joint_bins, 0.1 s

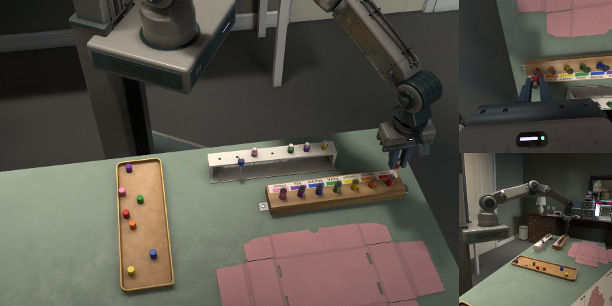R joints 5 65 -26 55 29 63 30, 724 -186 115, 4 2 -100, -86 -50 -5, 15. Torso joints 556. Base. Camera 659 -1085 1091, -24 61 -76, 93 37 0

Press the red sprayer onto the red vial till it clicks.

128 131 129 127 128 126 128 0 128 128 128 128
